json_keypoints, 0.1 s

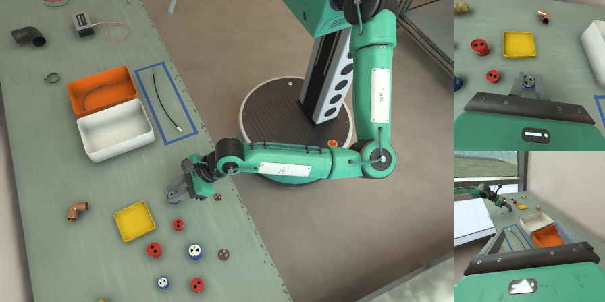R 591 -75 263, 53 81 -26, 84 -47 26, 110. L 722 411 41, 75 -12 -65, -16 -99 0, 25. Camera 746 833 933, -20 -47 -86, -91 41 0
{"right": {"points": [526.7, -171.6, 294.5, 535.8, -44.2, 246.4, 645.4, -105.8, 279.7]}, "left": {"points": [631.6, 425.6, 118.4, 718.3, 388.5, 40.8, 725.7, 433.3, 40.9]}}

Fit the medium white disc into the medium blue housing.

{"right": {"points": [526.7, -171.4, 294.4, 535.8, -44.0, 246.4, 645.3, -105.6, 279.8]}, "left": {"points": [632.2, 425.2, 116.0, 719.1, 389.7, 38.5, 726.0, 431.4, 38.6]}}
